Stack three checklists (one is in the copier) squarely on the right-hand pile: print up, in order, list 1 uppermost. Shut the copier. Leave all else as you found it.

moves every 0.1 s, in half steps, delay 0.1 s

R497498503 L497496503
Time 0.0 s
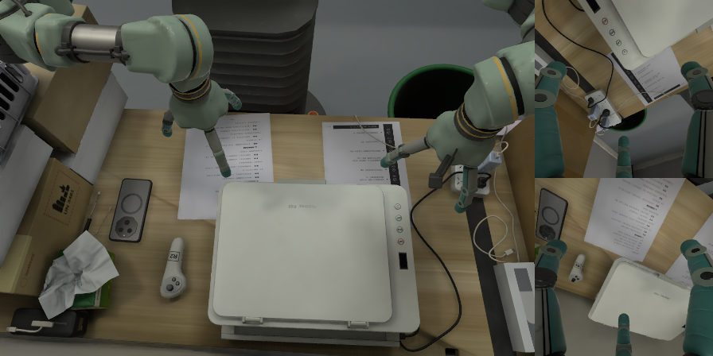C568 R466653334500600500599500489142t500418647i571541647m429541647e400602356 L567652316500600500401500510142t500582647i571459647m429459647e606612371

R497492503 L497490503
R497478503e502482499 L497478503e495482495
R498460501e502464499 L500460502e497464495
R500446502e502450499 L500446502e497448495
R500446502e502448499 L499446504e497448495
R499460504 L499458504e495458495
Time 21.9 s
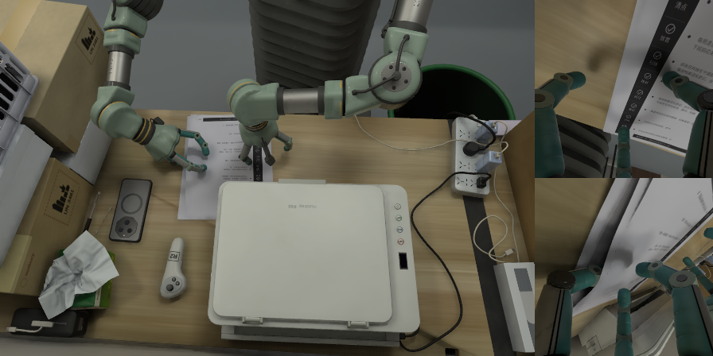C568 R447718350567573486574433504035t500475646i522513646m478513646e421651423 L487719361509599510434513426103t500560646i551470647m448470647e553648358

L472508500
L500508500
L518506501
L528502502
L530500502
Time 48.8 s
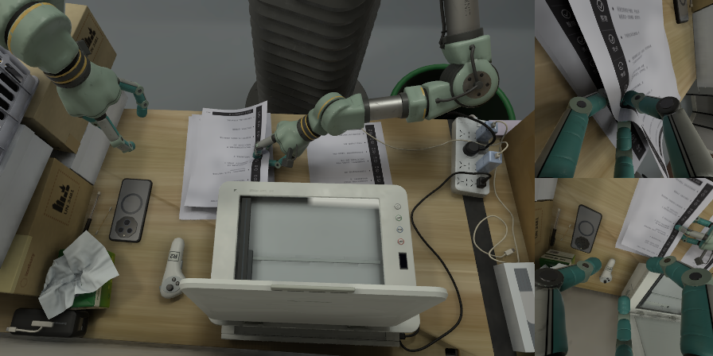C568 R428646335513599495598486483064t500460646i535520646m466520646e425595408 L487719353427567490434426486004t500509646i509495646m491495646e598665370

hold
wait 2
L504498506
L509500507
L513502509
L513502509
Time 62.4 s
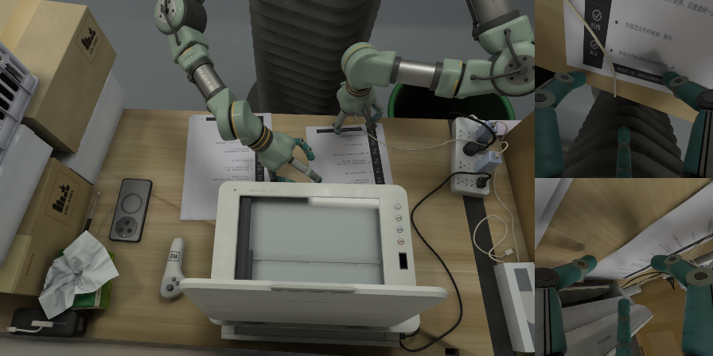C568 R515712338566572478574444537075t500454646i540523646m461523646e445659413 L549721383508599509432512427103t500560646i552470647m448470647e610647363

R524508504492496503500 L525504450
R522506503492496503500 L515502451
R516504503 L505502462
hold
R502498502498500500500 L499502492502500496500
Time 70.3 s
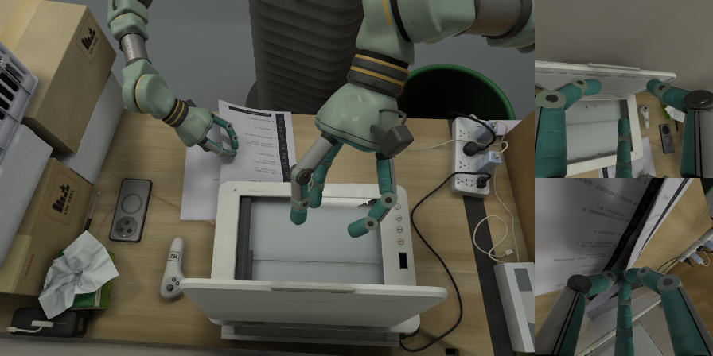C568 R467703350565573481574433498004t500490646i509506646m492506646e415652430 L512605282468560427427436479064t500540647i535480646m466480646e592594350

R412510500500506500500
R422526499
R436544500
R452560501
R464568502
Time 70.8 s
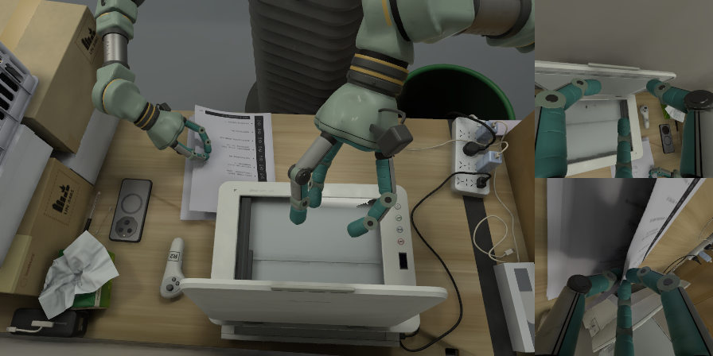C568 R451707349565573479574433495004t500490646i509506646m492506646e412651432 L512605282468560427427436479064t500540647i535480646m466480646e592594350

R472568502
R480554503
R488534503
hold
hold
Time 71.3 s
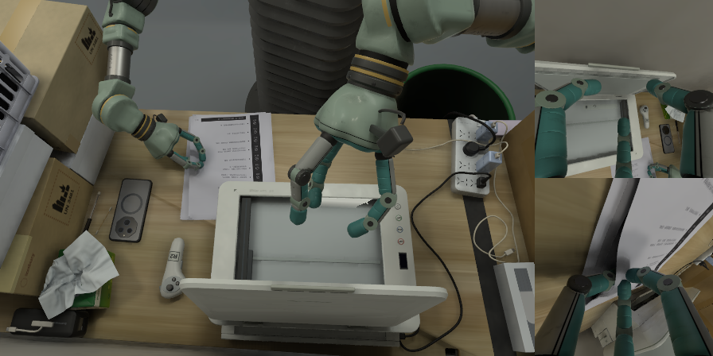C568 R446719349565573479574433495004t500490646i509506646m492506645e417654429 L512605282468560427427436479064t500540647i535480646m466480646e592594350

hold
hold
R506492504t500501499m500499500 L500496468
R510486503t500498499i501500500m498500500 L500494434
R514484503t500489500i509504501m490505501 L498496406
R510482501500500502500t500494500i505502501m495503501 L498502404
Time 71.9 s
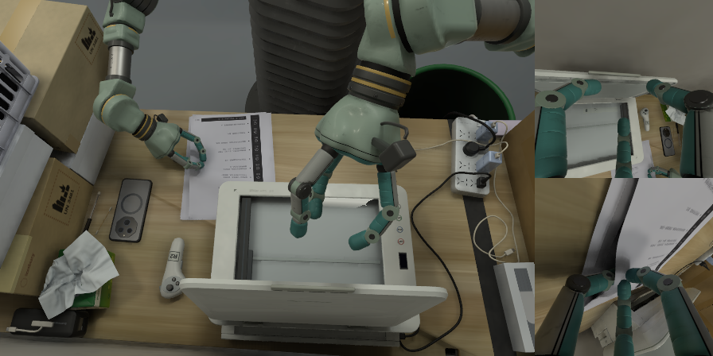C568 R447718349565573479574433495006t500489646i509506645m491505645e417654429 L512605276468560427427436478064t500540647i534480646m466480646e590594350

R496480502501500510500t500488501i510506501m489506501 L499524420
R480476501499500520500t500496500i504502500m496502500 L500548444
R478462501500500528500t500489500i510506500m490506500 L500572466
R486446499500500530500t500497500i503502500m497502500 L503580484t500499500
R504424496500500528500t500490500i509505500m490505500 L503572510500502500500t500498500i497502500m503502500
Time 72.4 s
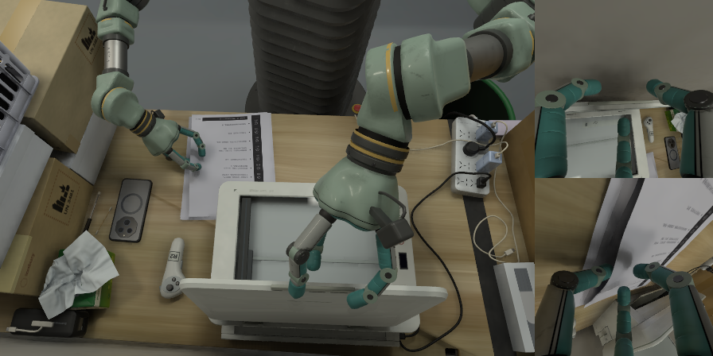C568 R445714349557580479581441495032t500475646i521512646m480512646e414651430 L511613262468561427426436478064t500540647i534480646m466480646e582598348

R518408493500500524500t500497500i504502500m496502500 L506556536504506498500i498501500m502501500
R532394494501498520500t500489500i510506500m490506500 L508538562506510496500t500498500i497502500m503502500
R540386495501496516500t500497500i504502500m497502500 L509526580507516491500t500497500m502502500
R544382495503494512500t500490500i509505500m491506500 L512520585509522485500i497501500m502502500
R544386495503494510500t500485500i514508500m486508500 L514520583509530479500t500497500m502501500
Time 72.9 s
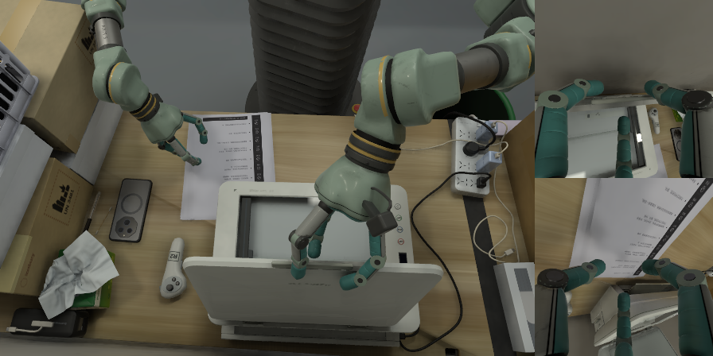C568 R449696347544587480589454496052t500466647i530517646m471517646e409640429 L513623270466563430424438481057t500537647i532482646m468482646e589605348

R532416498t500477500i520512500m480512500 L509518576506536476500i497501500m503501500
R518450501500498504500t500480500i518510500m482510500 L505520568504540474500t500499500i500500501m500500501
L498518558500542474500t500501500m499500500
R502494502i505503500 L487514551498544474500m498499500
L483512545496544474500i501500500
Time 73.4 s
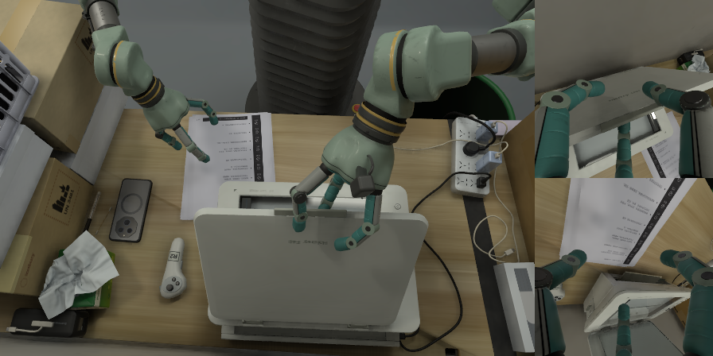C568 R453683346541589481591458497102t500441647i551529647m449529647e408631425 L514628284461571441412452500055t500535647i531482647m469482647e597603350

L479514545496544476500t500501500i501500500
L481522551497540478500t500501500
L484532563497534482500t500502500i502499500m499499500
L489552579497526488500
L494570591500518494500
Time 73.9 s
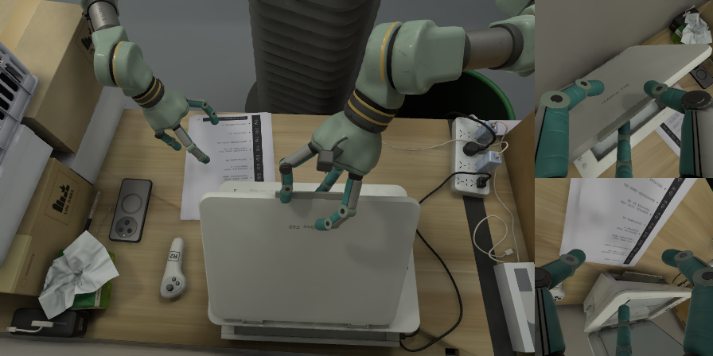C568 R453683346541589481591458497104t500440647i552530647m448530647e409631425 L510633294458576450409467526058t500537647i532482647m467481647e598602350

L498592592500512498500
L502604586500508500500t500501500
L501616574500506500500
L500620564500506500500t500503500i502498500m499499500
L497620552502506500500
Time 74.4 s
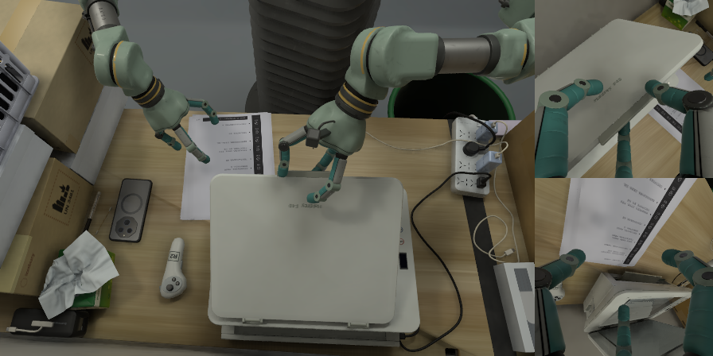C568 R453683346541589481591458497104t500440647i552530647m448530647e409631425 L510652310455576453411468533061t500538647i533481647m466480647e604612352

L497616542502508500500m499499499
L498610532
L500600524500506500500
L499582516
L499564512498504500500
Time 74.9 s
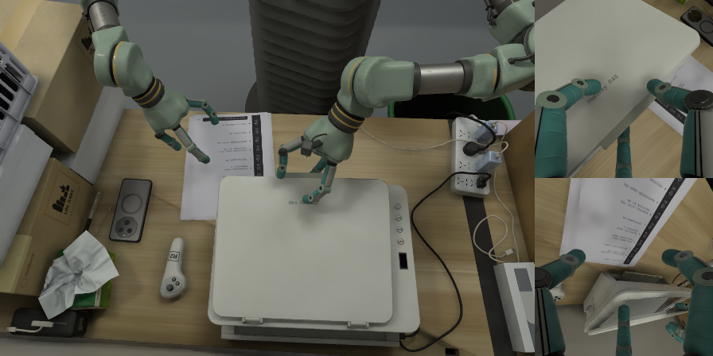C568 R453684346541589481591458497104t500440647i552530647m448530647e409631425 L509675317454577456412468536066t500541647i535479647m463479646e606625354

L499544508m502501500
L500532506500502500500
L500522506m502502500
L501518510t500502500i502499500m499501501
L500512526m497499501
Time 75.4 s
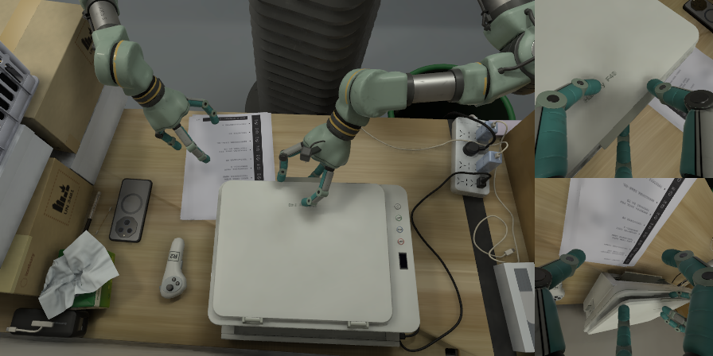C568 R453683346541589481591458498104t500440647i552530647m448530647e409631425 L510683319453577456413468538063t500541647i535479647m468481645e606630355

L497504544t500504500i504498500m492497502
L496488560t500505500i505498500m485495502
L495470569t500502500i503499499
L493444571t500509500i508495499m485493500
L491430569t500510500i508495500m492495500e489462487
